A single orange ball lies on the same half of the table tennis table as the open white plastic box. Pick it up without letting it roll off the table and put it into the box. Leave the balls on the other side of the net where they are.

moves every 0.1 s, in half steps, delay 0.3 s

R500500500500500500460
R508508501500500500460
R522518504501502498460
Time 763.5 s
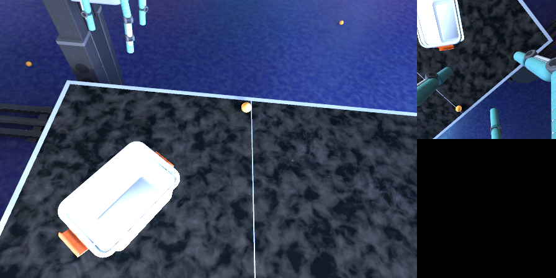C559 R453606384491599488401492509128e425523440

R540532508504506495460
R555546512507510492460
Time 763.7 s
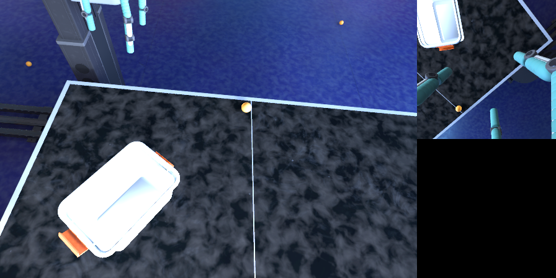C559 R453606384491599488401492509127e425523440

R567556515508514490467
R577560516509516488500
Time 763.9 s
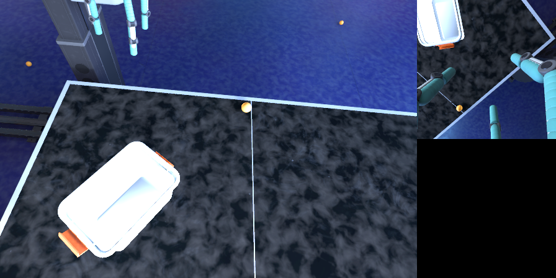C559 R457610385493599489401494511110e427523438

R582562516509516486500
R584562517509516486500
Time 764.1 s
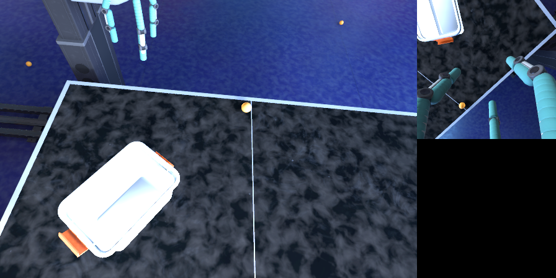C559 R462614386495600492401496514096e429524437

R584562515508516486500
R586562515508516484500
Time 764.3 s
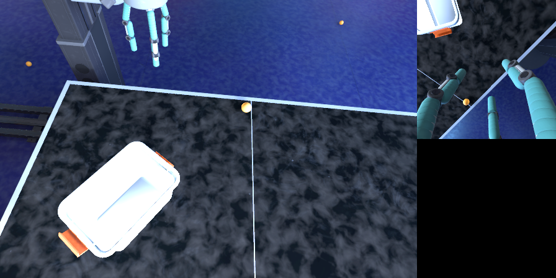C559 R471621388498600496402499520078e435526433

R586560515510516485500
R586560515510516485500
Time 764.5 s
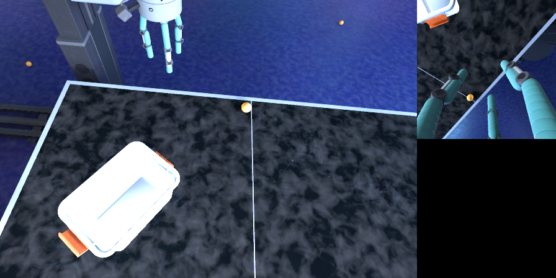C559 R480628390503600499403503526077e440528430

R586562515508516486500
R584562515508516486500
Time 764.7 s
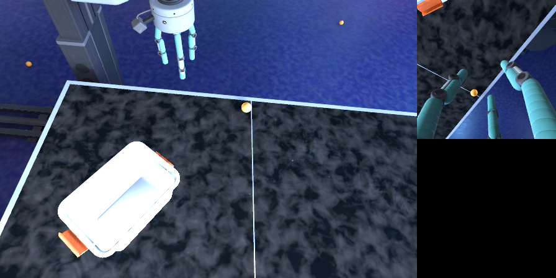C559 R489635391508600502405507532077e446531427

R584564517508516484500
R584564515508516484500
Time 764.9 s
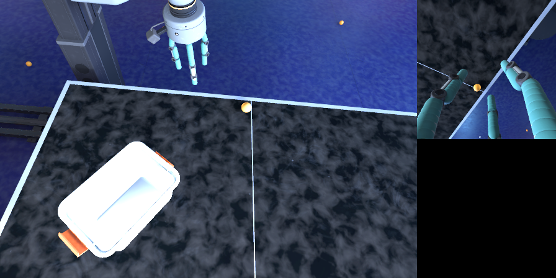C559 R498641393513599506408510538077e452535423

R582566514510516485500
R581568513510516485500
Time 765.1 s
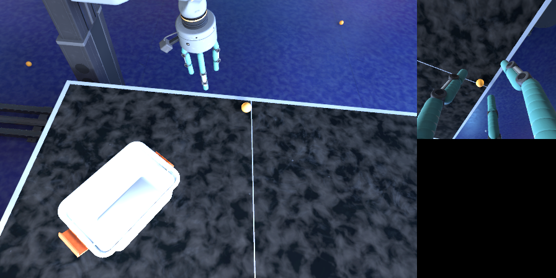C559 R507648395518598508411513543077e459539421

R578570514508516484500
R575572516508516486500
